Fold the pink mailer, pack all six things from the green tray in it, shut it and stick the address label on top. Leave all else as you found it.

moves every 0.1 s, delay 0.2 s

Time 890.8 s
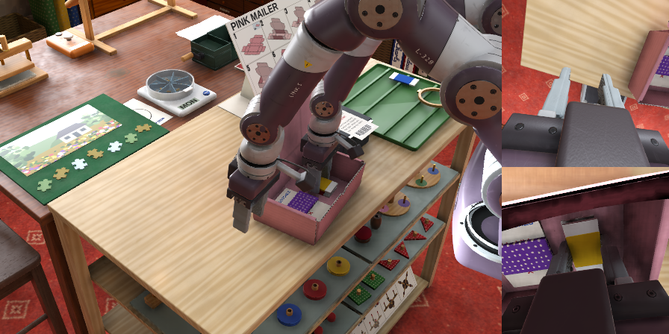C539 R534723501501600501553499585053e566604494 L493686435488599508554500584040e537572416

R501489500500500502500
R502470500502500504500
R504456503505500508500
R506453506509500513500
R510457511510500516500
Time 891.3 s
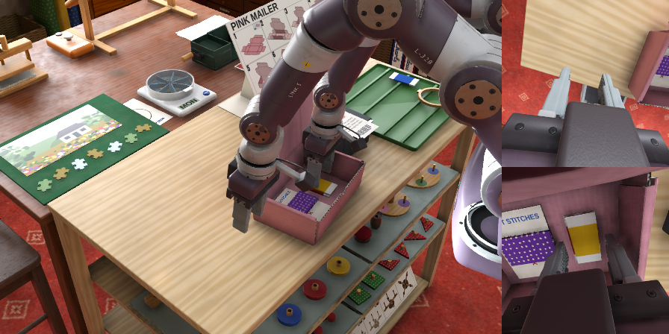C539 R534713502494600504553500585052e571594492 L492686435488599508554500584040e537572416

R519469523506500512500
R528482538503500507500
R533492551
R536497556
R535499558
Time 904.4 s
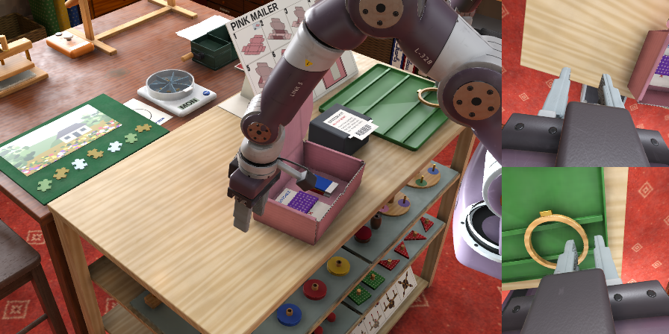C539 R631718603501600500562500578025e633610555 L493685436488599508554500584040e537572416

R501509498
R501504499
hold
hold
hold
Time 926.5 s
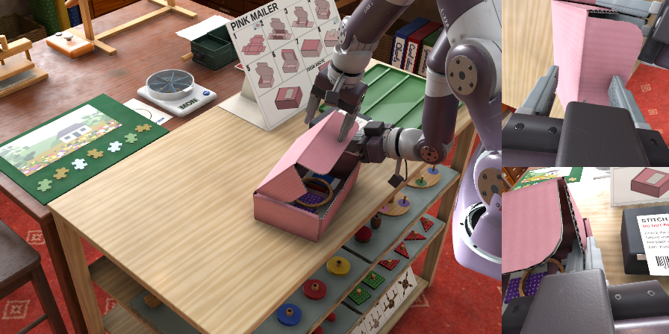C539 R542699512420533550554500584006e593611482 L533676494482598512582522448070e565570445

R500499499501500500514
R501499499501500501510
hold
hold
R502499499499500499500
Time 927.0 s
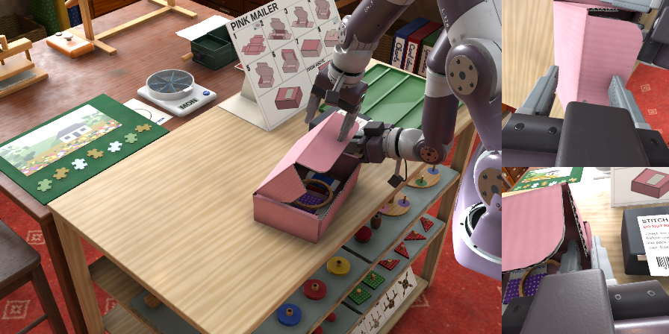C539 R542699512420533550553500585016e593612482 L533676494482598512582521448070e565570445

R508501496497498496500e499491502 Le500500500
R514502493496496493500e497486505 Le500500500
R517502492495496491500e496484506 Le500500500
R517502494495495492500e497486510 Le500500500
R513502502498493497500e500496520
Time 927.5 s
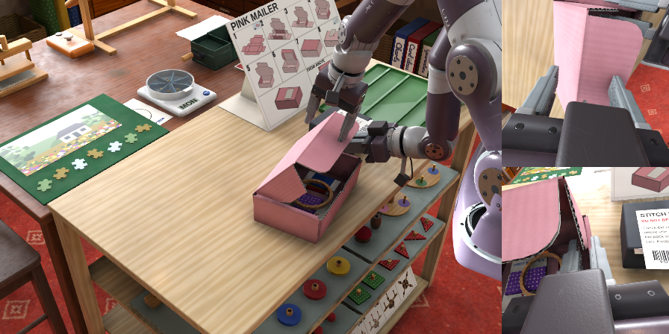C539 R546700511421540546550500586016e592607483 L533676494482598512583521448070e565570445

R509501510501491501500e503506531
R508500514502491504500e505510537
R505499513502490504500e508509540
R495500511501486503500e511506539
R485500509500483501500e513502534 Le501500499
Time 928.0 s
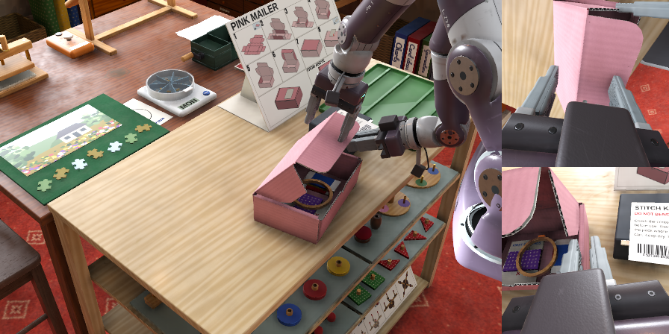C539 R552701514416543534538500592016e593608499 L533676494482598511583521448070e565570445

R481502507500483501500
R482505505500486500500
R489508502500492500500
R496508500
R501507499
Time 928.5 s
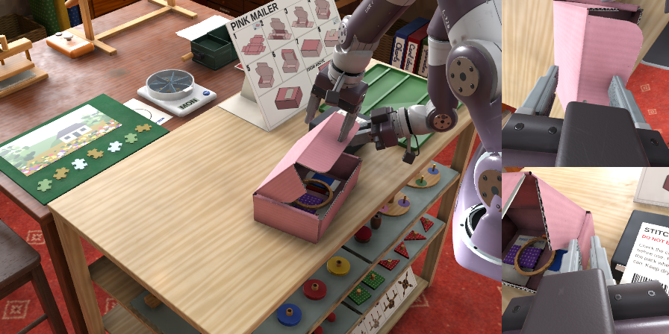C539 R544702518409540513514501599016e597610511 L533676494482598511583521448070e565570445

R501506499500500499500
R502506499
hold
hold
R501504498
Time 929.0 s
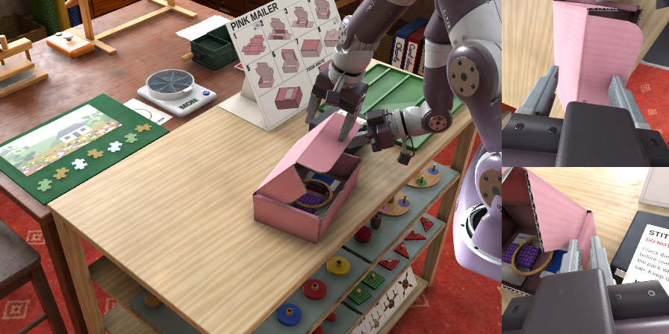C539 R543704518408539510512501599016e597613512 L533676494482598511583521448070e565571445

R501500498
R501495498501501498500
R500495497
R499497496
R499502496
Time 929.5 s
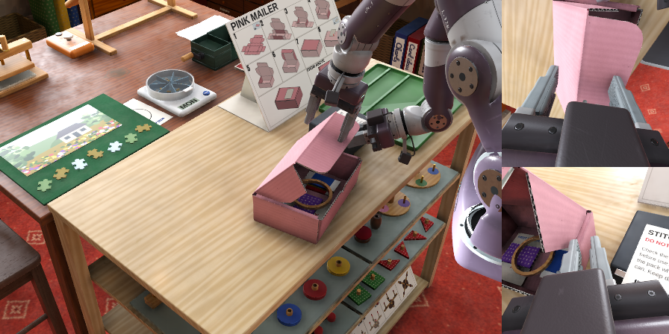C539 R543703518409540511512500599016e597611511 L533676494482598511583521448070e565571445

R500505498 L501502499500499500500
R500506499 L502513499500497501500
R500507499 L502524499501495502500
L500528501503496504500
L497527502504498505500
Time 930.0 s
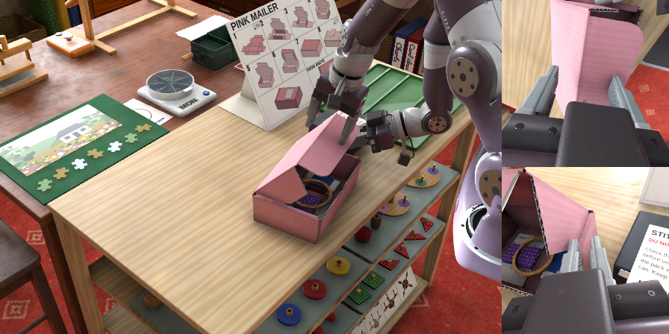C539 R543704517409539511512500599016e596613511 L534681494480597511584522451070e564573448

R501506499 L496524502504500506500
L497521502504500506500
L499519500503500506500
L501517500503500506500
L502516499
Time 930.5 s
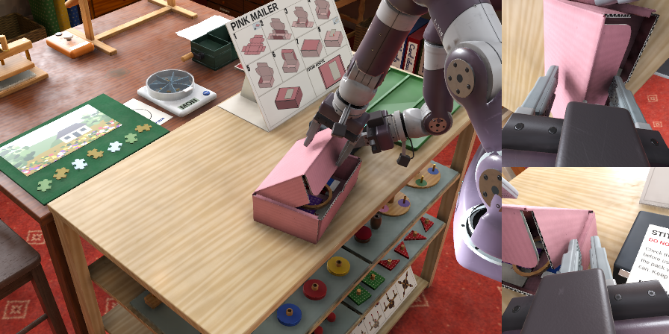C539 R543704517408538511512501599016e596613511 L533694494470594516582534454070e564580454

L503516498
L502513497497500496500
L501509497495500492500
L500507498494500490500
L501507497493500488500
